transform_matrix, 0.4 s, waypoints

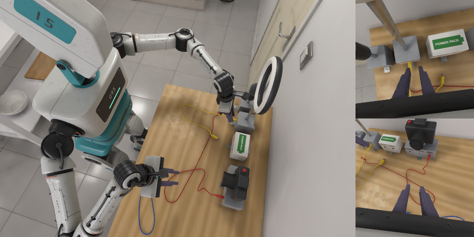R 445 -204 1028, 44 25 -86, 16 -97 -20, 28. L 626 164 945, 32 -2 -95, -5 -100 0, 24. Base. Camera 514 -341 1827, -14 43 -89, 96 27 -2
right matrix: 0.883 0.157 0.443 0.445 0.047 -0.967 0.250 -0.204 0.468 -0.200 -0.861 1.028; gripper: 0.028
left matrix: 0.945 -0.051 0.324 0.626 -0.048 -0.999 -0.017 0.164 0.324 0.000 -0.946 0.945; gripper: 0.024
base: 0.000 0.000 0.000

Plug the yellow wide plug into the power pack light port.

right matrix: 0.870 0.015 0.492 0.449 -0.229 -0.873 0.431 -0.151 0.436 -0.487 -0.756 1.017
left matrix: 0.962 -0.268 0.054 0.596 -0.268 -0.963 -0.011 0.083 0.055 -0.004 -0.998 0.937
